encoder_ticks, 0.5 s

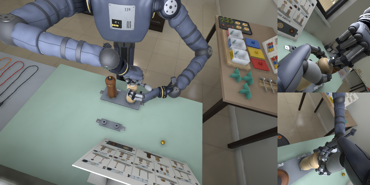R joints 95 22 -100 107 114 -50 -38, 380 62 187, 0 0 -100, -38 92 0, 12, tips 15 33 124, 24 59 125, 6 61 125, -10 41 57, -22 41 52. L joints 22 53 -53 104 154 -42 -19, 383 66 150, -50 -87 0, -87 50 0, 47, tips 15 -15 124, 24 -76 125, 7 -77 125, -10 -43 56, -22 -42 51. Torso joints 769. Base. Camera 788 42 711, -55 8 -83, 1 100 9
3124,2297,910,3260,3343,1482,1617,12,15,33,124,24,59,125,6,61,125,-10,41,57,-22,41,52,2295,2653,1446,3234,3799,1571,1830,47,15,-15,124,24,-76,125,7,-77,125,-10,-43,56,-22,-42,51,769,0,0,2048

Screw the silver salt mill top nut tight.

3250,2306,787,3426,2910,1628,2415,0,17,49,118,22,52,123,6,53,122,-11,42,57,-21,42,51,2296,2653,1445,3236,3798,1573,1832,32,18,-47,116,22,-60,122,7,-61,121,-11,-43,55,-21,-42,51,768,0,0,2048
